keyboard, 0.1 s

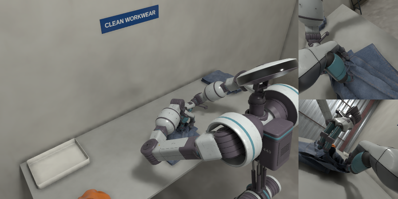R 194 1313 1551, -57 70 -42, -56 -71 -42, 0, tips 19 49 154, 34 60 154, 5 63 155. L 227 1292 1422, -13 99 -11, -79 -17 -58, 64, tips 21 -16 153, 30 -100 155, 6 -100 155. Base. Camera 2176, -3 58 81, 100 4 0

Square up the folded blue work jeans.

L> f4
